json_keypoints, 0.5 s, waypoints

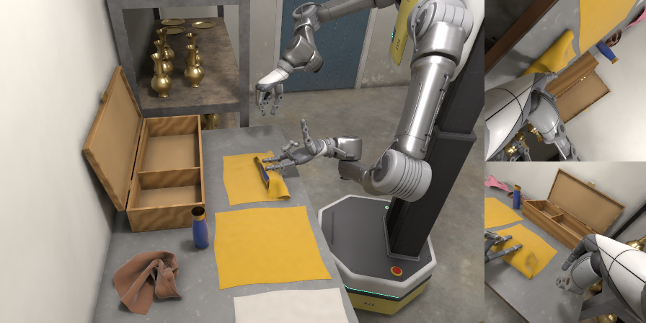R 514 134 133, -2 19 -98, 85 53 9, 7, tips 16 34 134, 16 68 135, 7 47 80, -11 44 71. L 436 316 140, 72 22 66, -61 -26 75, 104, tips 6 31 124, 29 -153 107, 6 -38 78, -19 -156 106. Base. Camera 365 1200 742, 18 -77 -61, -98 -22 0
{"right": {"points": [516.5, 110.5, 250.8, 502.4, 126.5, 131.9, 525.5, 140.9, 134.3], "thumb": [15.8, 33.6, 134.2], "index": [16.5, 67.7, 135.1], "middle": [6.9, 46.6, 80.2], "ring": [-10.9, 43.7, 71.4]}, "left": {"points": [349.8, 289.7, 60.5, 397.8, 300.5, 186.2, 473.5, 332.4, 93.7], "thumb": [6.3, 30.5, 123.6], "index": [28.8, -152.6, 107.3], "middle": [5.6, -38.2, 78.2], "ring": [-19.4, -155.8, 106.1]}, "base": [0.0, 0.0, 0.000]}

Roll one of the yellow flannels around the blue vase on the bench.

{"right": {"points": [516.7, 110.8, 250.7, 502.6, 126.8, 131.8, 525.7, 141.2, 134.2], "thumb": [15.2, 33.5, 134.1], "index": [16.1, 67.9, 135.2], "middle": [6.7, 46.7, 80.2], "ring": [-10.9, 43.8, 71.7]}, "left": {"points": [371.3, 297.8, 57.4, 419.8, 309.0, 182.9, 495.1, 340.5, 89.9], "thumb": [5.9, 31.9, 123.0], "index": [28.4, -154.7, 104.9], "middle": [5.6, -38.3, 78.4], "ring": [-19.5, -156.9, 104.8]}}
